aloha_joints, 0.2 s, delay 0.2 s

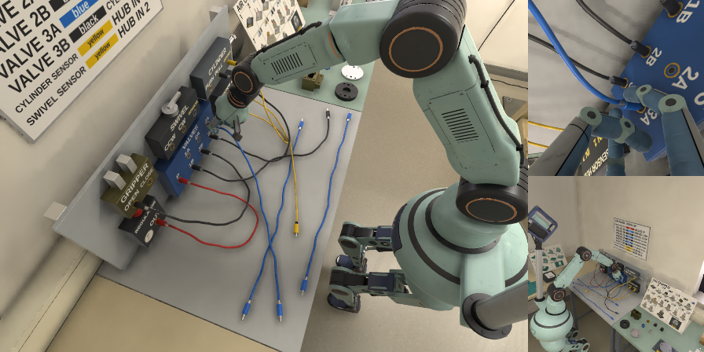R joints 7 29 91 9 26 -14, 621 -66 105, 42 0 -91, 91 0 42, 29, tips 0 28 102, 17 9 146, -17 9 147. Torso joints 216. Base. Camera 312 435 787, 17 -49 -86, -94 -34 1
[0.122, 0.510, 1.580, 0.151, 0.451, -0.238, 0.20, 0.000, 0.028, 0.102, 0.017, 0.009, 0.146, -0.017, 0.009, 0.147, 0.216, 0.000, 0.000, 0.000]

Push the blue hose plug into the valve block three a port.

[0.122, 0.511, 1.579, 0.151, 0.452, -0.237, 0.02, 0.000, 0.028, 0.102, 0.003, 0.001, 0.145, -0.004, 0.003, 0.145, 0.216, 0.000, 0.000, 0.000]
